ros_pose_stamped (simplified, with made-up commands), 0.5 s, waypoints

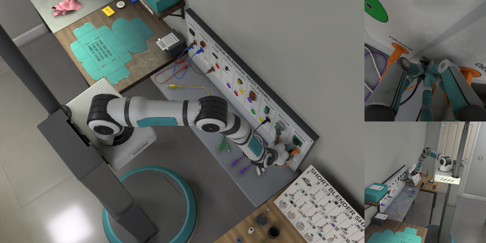R 612 -425 146, 69 -9 -72, -34 -91 -22, 5, tips 0 -8 141, 5 -1 140, 5 8 142, -3 13 143, -11 -9 143. Base. Camera -70 -649 1692, 25 38 -89, 75 -66 -7
pose: {position: {x: 0.6121, y: -0.4252, z: 0.1458}, orientation: {x: -0.903, y: 0.206, z: -0.375, w: 0.037}}
gripper: {position: 0.0047}
thumb: {thumb_x: 0.0000, thumb_y: -0.0079, thumb_z: 0.1409}
index: {index_x: 0.0054, index_y: -0.0008, index_z: 0.1398}
middle: {middle_x: 0.0051, middle_y: 0.0084, middle_z: 0.1415}
ring: {ring_x: -0.0032, ring_y: 0.0130, ring_z: 0.1430}
little: {little_x: -0.0105, little_y: -0.0088, little_z: 0.1432}
base: {forward: 0.0000, left: 0.0000, turn_left: 0.000}

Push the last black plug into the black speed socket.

pose: {position: {x: 0.6121, y: -0.4251, z: 0.1455}, orientation: {x: -0.903, y: 0.206, z: -0.375, w: 0.037}}
gripper: {position: 0.0000}
thumb: {thumb_x: 0.0000, thumb_y: -0.0085, thumb_z: 0.1374}
index: {index_x: 0.0010, index_y: -0.0005, index_z: 0.1334}
middle: {middle_x: 0.0007, middle_y: 0.0012, middle_z: 0.1325}
ring: {ring_x: 0.0009, ring_y: 0.0019, ring_z: 0.1320}
little: {little_x: -0.0005, little_y: -0.0008, little_z: 0.1322}
base: {forward: -0.0002, left: 0.0001, turn_left: 0.000}
